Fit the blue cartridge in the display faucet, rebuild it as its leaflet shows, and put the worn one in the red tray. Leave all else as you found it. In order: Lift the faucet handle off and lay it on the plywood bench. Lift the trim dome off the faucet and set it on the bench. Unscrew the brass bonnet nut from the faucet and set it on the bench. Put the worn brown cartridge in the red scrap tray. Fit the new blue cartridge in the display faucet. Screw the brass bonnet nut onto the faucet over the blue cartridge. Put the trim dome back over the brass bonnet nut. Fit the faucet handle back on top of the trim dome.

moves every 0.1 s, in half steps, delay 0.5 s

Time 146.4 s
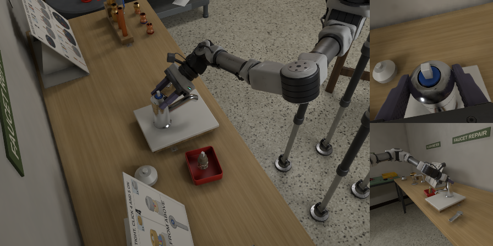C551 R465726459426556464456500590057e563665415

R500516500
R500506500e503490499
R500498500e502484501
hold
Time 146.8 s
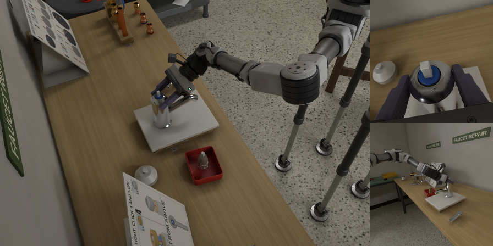C551 R465726459425554463456500590057e563666415

R500496500
hold
hold
R500498500
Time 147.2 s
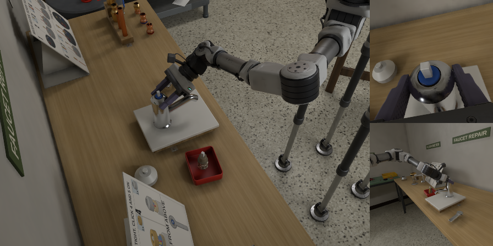C551 R465726459426557464456500590057e563664415

R500500500500500500521
hold
hold
hold
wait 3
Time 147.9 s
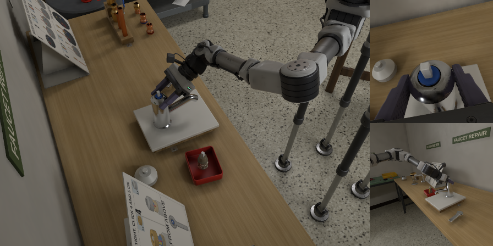C551 R465726459426557464456500590057e563664415

hold
R511478505
R524454515
R534446537
R534462563501498498496e478474521
R526504590502496496500e445498541
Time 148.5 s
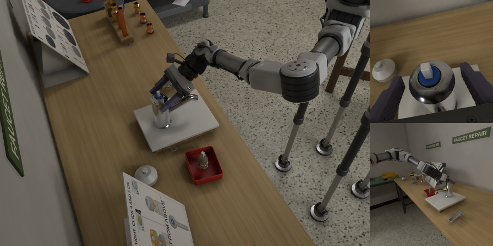C551 R465726459426557464456500590078e563664415

R514544607502496496493e419530560
R510570616502494496500e404554578
R508572617502494496500
R509570618502494496497
